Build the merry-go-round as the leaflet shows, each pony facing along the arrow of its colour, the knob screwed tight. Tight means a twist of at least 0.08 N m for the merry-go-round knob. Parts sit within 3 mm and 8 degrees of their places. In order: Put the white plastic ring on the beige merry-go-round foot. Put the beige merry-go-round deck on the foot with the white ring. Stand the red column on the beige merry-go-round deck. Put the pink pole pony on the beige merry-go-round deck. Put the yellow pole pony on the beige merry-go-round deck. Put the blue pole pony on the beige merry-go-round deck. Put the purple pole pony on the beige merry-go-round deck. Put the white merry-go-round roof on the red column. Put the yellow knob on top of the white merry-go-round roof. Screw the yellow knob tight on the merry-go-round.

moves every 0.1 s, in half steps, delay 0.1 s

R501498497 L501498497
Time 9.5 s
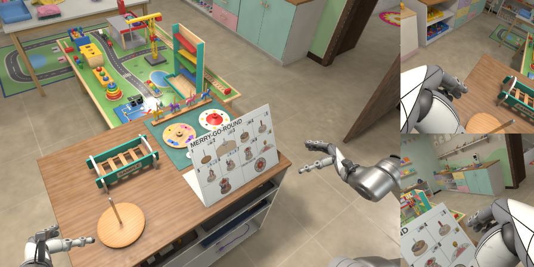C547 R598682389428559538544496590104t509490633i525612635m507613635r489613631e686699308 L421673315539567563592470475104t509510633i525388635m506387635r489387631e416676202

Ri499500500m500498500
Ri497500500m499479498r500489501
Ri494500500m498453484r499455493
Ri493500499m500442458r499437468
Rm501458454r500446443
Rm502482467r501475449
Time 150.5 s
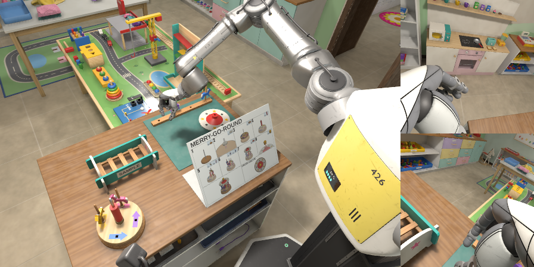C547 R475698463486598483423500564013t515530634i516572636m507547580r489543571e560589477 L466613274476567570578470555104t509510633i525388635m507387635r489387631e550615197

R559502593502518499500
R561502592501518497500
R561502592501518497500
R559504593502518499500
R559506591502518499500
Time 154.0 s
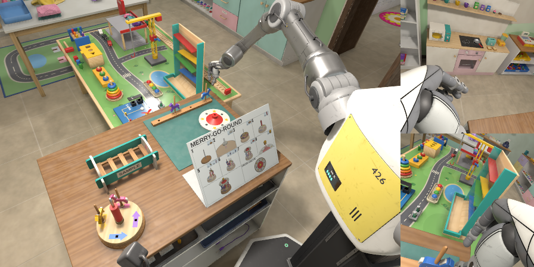C547 R522715543485599494465500593013t515530634i516572636m507547580r489543571e582600484 L466613274476567570578470555104t509510633i525388635m507387635r489387631e550615197

hold
hold
R501512497500502500500
R499530496
R494540496
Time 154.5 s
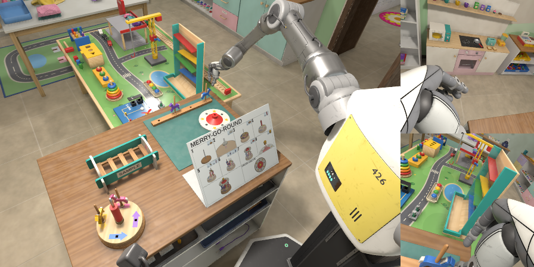C547 R522718542485599494465500594013t515530634i516572636m507547580r489543571e580602484 L466613274476567570578470555104t509510633i525388635m507387635r489387631e550615197

R494544496
R494538496
R499528496
R502512499
hold
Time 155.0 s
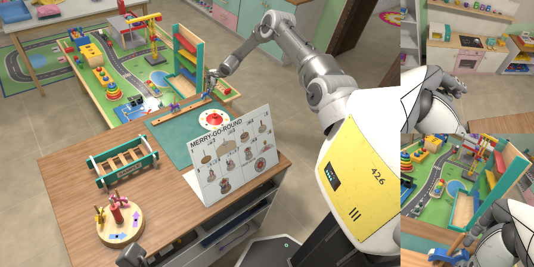C547 R520727541486599494465500594013t515530634i516572636m507547580r489543571e577610484 L466613274476567570578470555104t509510633i525388635m507387635r489387631e550615197

R503498501
Rt500501500i500496499
Rt501505500i501493499
R502496499
Rt501504500i500496500
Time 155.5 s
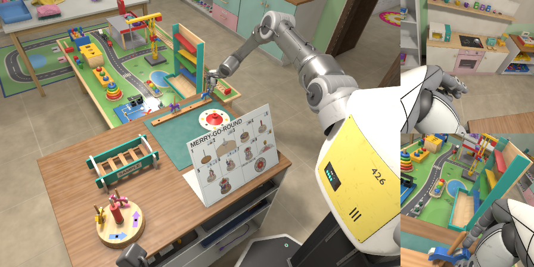C547 R520727542485599494465500594006t516534634i517566635m507547580r489543571e576611484 L466613274476567570578470555104t509510633i525388635m507387635r489387631e550615197

Rt501504500i500497500
Rt501504500i500497500
Ri500496500
Rt500504500i500496500
Rt500504499i500496499
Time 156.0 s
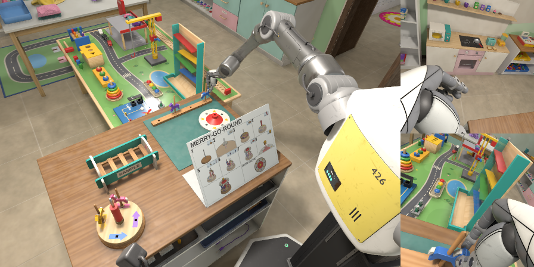C547 R520727542485599495465500594002t516537635i517563636m507547580r489543571e576610484 L466613274476567570578470555104t509510633i525388635m507387635r489387631e550615197

Rt501509497i502492497m500500497r500501497
Rt501514495i502488495r500500497
Rt501513495m500500496r500500497
Rt501514495i502487495m500500497r500500497
Rt501513496m500500497r500500497
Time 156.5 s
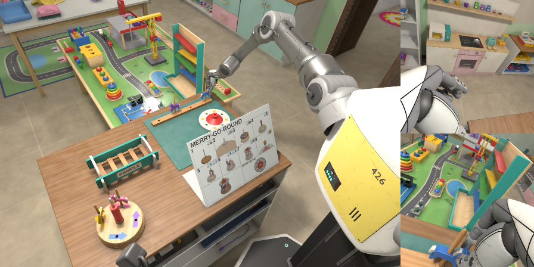C547 R520727542485599495465500594000t517539634i517562635m507547575r489544566e576610484 L466613274476567570578470555104t509510633i525388635m507387635r489387631e550615197

Rt501513496m500500497r500500497
Rt501513496m500500497r500501497
Rt501513496m500500497r500501497
Rt501513496m500500497r500501497
Rt501513496m500500497r500501498
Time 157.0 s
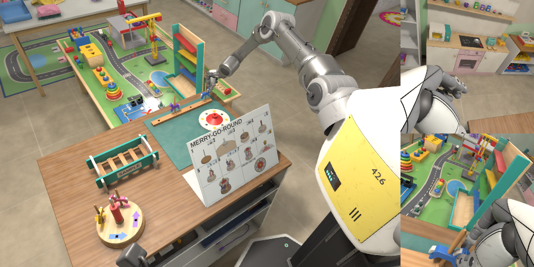C547 R520727542485599495465500594000t517539634i517562635m507547571r489545562e576610484 L466613274476567570578470555104t509510633i525388635m507387635r489387631e550615197

Rt501513496m500500497r500501498
R501496497t501513496m500501498r500501499
Rt501513496m500501498r500501499
Rt501513496
R502498499t501513496
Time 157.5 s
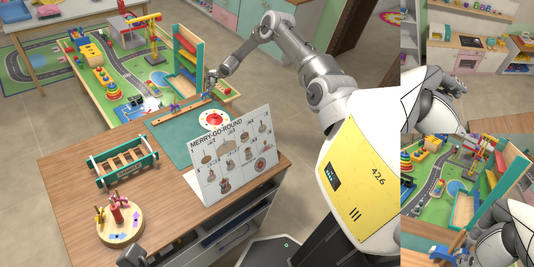C547 R520727542485599495465500594000t517539634i517562635m507549568r489546560e576610484 L466613274476567570578470555104t509510633i525388635m507387635r489387631e550615197

Rt501513496
R504486499t501513496
R504464499t501513496
R502440499t501513496
R501424497t501513496
R496430491t501513495
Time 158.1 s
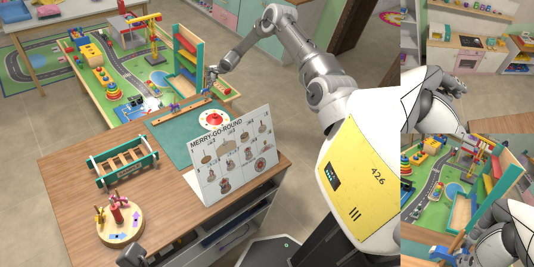C547 R520716542485599495465500594000t517539634i517562635m507549568r489546560e577600483 L466613274476567570578470555104t509510633i525388635m507387635r489387631e550615197

R494454485t501513495
R493476481t501513496
R493482481t501513496
R495480481t500513496
R497480480t501513496e488482492 Le496502501
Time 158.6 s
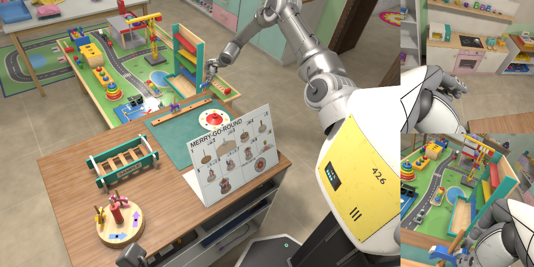C547 R518708538485599493465501594000t517539634i517562635m507549568r489546560e575591482 L466613274476567570578470555104t509510633i525388635m507387635r489387631e550614197

R495480481502502499500t501513496e499488492
R495480481t501513496e507492495
R486474465504504499500t501513496
R472478432501504497500t500513496
R458476407499506498500t500513496
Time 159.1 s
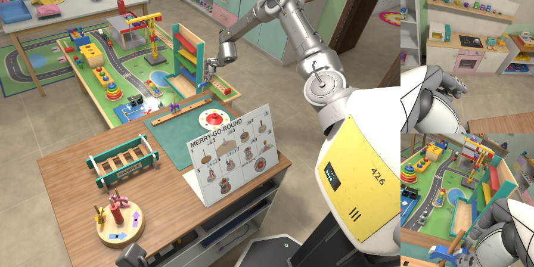C547 R514704529485599494467500594000t517539634i517562635m507549568r489546560e577587480 L466613274476567570578470555104t509510633i525388635m507387635r489387631e550616197

R452476396500506500500t500513496
R452476396502504499500t500513495
R452478396499504498500t500513495
R454480398499504498500t500513495
R454480398500504500500t500513496
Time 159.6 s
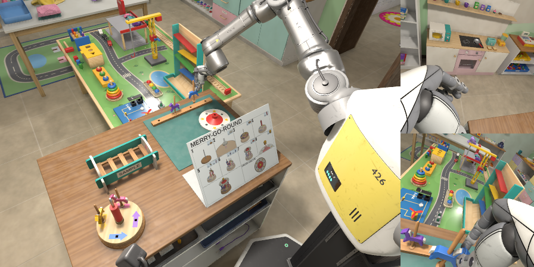C547 R500698500485599496472500596000t517539634i517562635m507549568r489546560e576585480 L466613274476567570578470555104t509510633i525388635m507387635r489387631e550616198

R454480398500504500500t500513496
R456480397499504498500t500513496
R458480396499504498500t500513496
R458482396498506501500t500513496
R460484395498506501500t500513496e434518485
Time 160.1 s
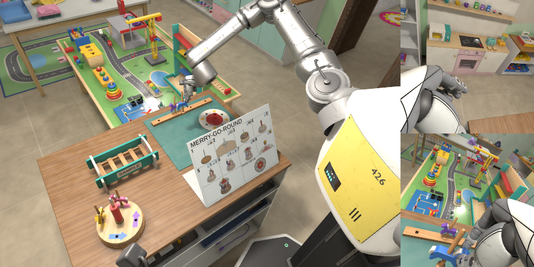C547 R489693475485599496476500597000t517539634i517562635m507549568r489546560e565589478 L466613274476567570578470555104t509510633i525388635m507387635r489387631e550616198

R462484395500504500500t500513496
R462484395500504500500t500513496
R465486393499506498500t500513496
R465486393500506500500t500513496
R467488393500506500500t500513496
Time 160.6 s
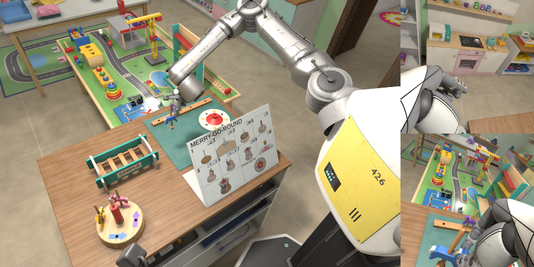C547 R479690447484599497481500598000t517539634i517562635m507549568r489546560e546594472 L466613274476567570578470555104t509510633i525388635m507387635r489387631e550615198

R469488392500506500500t500513496
R472490393500506500500t500513495
R474492392500504500500t500513495e412514433
R474492392500506500500t500513496e414510426
R475492390500506500500t500513496e419516422
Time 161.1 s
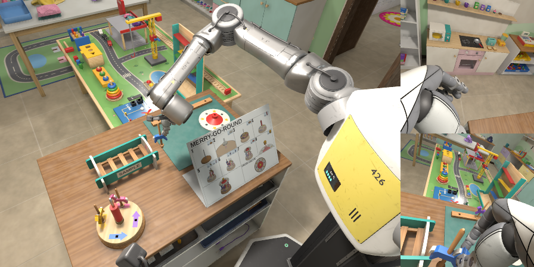C547 R470687417484599498487500599000t517539634i517562635m507549568r489546560e524599456 L466613274476567570578470555104t509510633i525388635m507387635r489387631e550615198

R479494390499506498500t500513496
R482496391500506500500t500513496
R484498391500506500500t500513496
R485500390500506500500t500513496
R487502389498506501500t500513496e447512402
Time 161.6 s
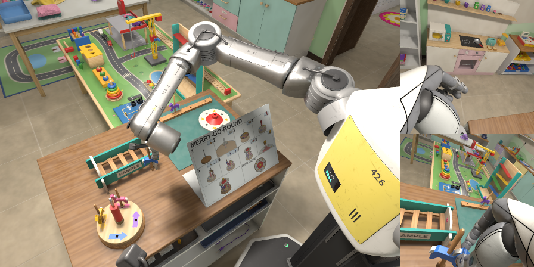C547 R465687388485599500493499600000t517539634i517562635m507549568r489546560e507605434 L466613274476567570578470555104t509510633i525388635m507387635r489387631e550615197

R484502391498506501500t500513496e449504391
R474504394500506500500t500513496e457510388
R465508398500506500500t500513495e463506381
R453514407498506501500t500513495e473508384
R439514414499506503500t500513495
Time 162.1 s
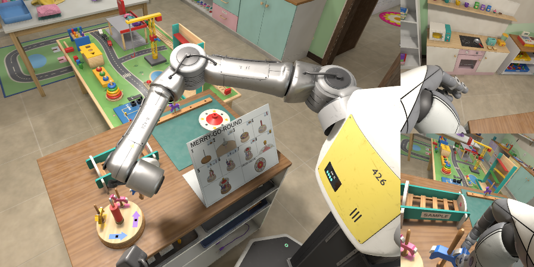C547 R456689359485599501500499600000t517539634i517562635m507549567r489546560e496606403 L466613274476567570578470555104t509510633i525388635m507387635r489387631e550615197

R430522424499506503500t500513496
R425530434499504503500t500513496
R431552449499504503500t500513496
R448570464t500513496
R472584483t500513496
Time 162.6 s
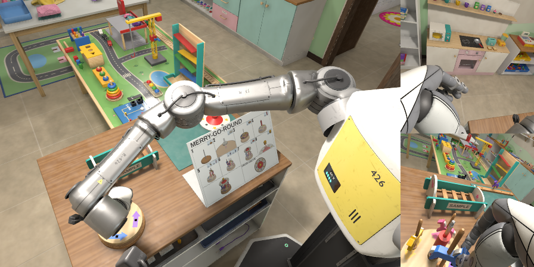C547 R438701341486599502505499600000t517539634i517562635m507549567r489546560e496619375 L466613273476567570578470555104t509510633i525388635m507387635r489387631e550615197

R489584498t500513496
R498566505t500513496
R502540506t500513496
R502518506t500513496
Rt500513496
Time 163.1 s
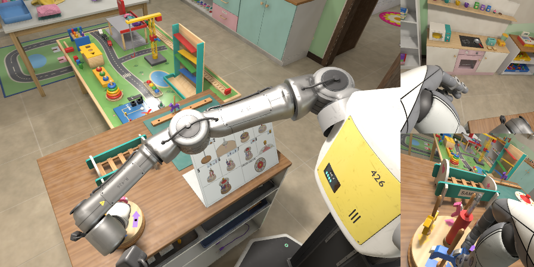C547 R436716340485599501504499600000t517539634i517562635m507549567r489546560e499630368 L466613274476567570578470555104t509510633i525388635m507387635r489387631e550615197

Rt500513496
Rt500513496
Rt500513496
Rt500513495
R505498507t500513495
Rt500513496
Rt500513496
